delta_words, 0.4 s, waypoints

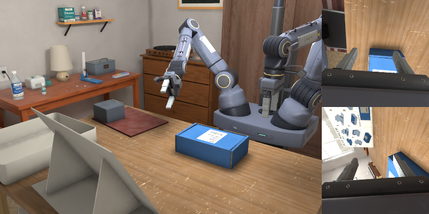R 17 393 1223, -26 40 -88, 25 91 34, 79. L 378 371 999, 0 100 0, -60 0 -80, 80. Base. Camera 570, 0 33 94, 100 1 0

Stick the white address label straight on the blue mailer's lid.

R right 0 L right 18 up 6 near 10 tipaway 0 B500500500
